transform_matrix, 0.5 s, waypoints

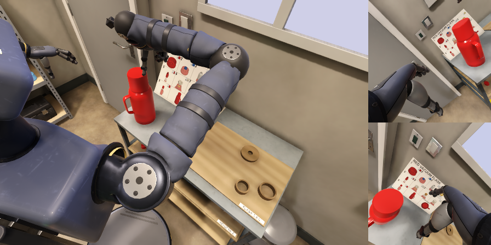R 544 -75 379, 1 0 -100, 92 -38 1, 96, tips 15 -12 123, 24 104 125, 6 106 125, -10 40 66, -22 39 60. L 529 361 291, 21 -15 -97, -79 55 -26, 96, tips 15 12 123, 21 -106 124, 4 -106 125, -13 -107 122, -28 -104 102. Camera -62 -322 817, 62 12 -78, 23 -97 3
right matrix: 0.382 0.924 0.008 0.544 0.924 -0.382 0.000 -0.075 0.003 0.007 -1.000 0.379; gripper: 0.096; thumb: 0.015 -0.012 0.123; index: 0.024 0.104 0.125; middle: 0.006 0.106 0.125; ring: -0.010 0.040 0.066; little: -0.022 0.039 0.060
left matrix: -0.571 -0.793 0.213 0.529 -0.821 0.552 -0.148 0.361 -0.001 -0.259 -0.966 0.291; gripper: 0.096; thumb: 0.015 0.012 0.123; index: 0.021 -0.106 0.124; middle: 0.004 -0.106 0.125; ring: -0.013 -0.107 0.122; little: -0.028 -0.104 0.102

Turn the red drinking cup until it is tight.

right matrix: 0.266 0.964 -0.001 0.532 0.964 -0.266 0.002 -0.109 0.001 -0.002 -1.000 0.386; thumb: 0.014 -0.013 0.123; index: 0.025 0.105 0.125; middle: 0.007 0.106 0.125; ring: -0.010 0.040 0.065; little: -0.021 0.039 0.060
left matrix: -0.571 -0.793 0.213 0.529 -0.821 0.552 -0.147 0.362 -0.001 -0.258 -0.966 0.291
